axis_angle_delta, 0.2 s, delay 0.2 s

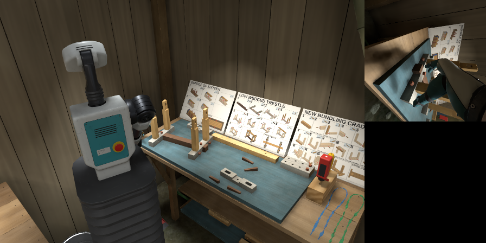R 469 -322 98, -59 -36 -73, 52 -85 0, 95, tips 15 -10 124, 23 104 125, 5 96 126, -10 40 66, -21 39 59. Base. Camera -1028 91 960, 81 -36 -47, -43 -90 -7

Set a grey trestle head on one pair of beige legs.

position: 0.7 0.0 0.4; rotation: 0.28 -0.94 0.17 1.5; gripper: 9.6; thumb: 0.0 0.1 0.0; index: 0.1 -0.1 0.0; middle: 0.1 0.6 -0.1; ring: 0.0 0.0 0.0; little: 0.0 0.0 0.0
base: 0.0 0.0 0.0
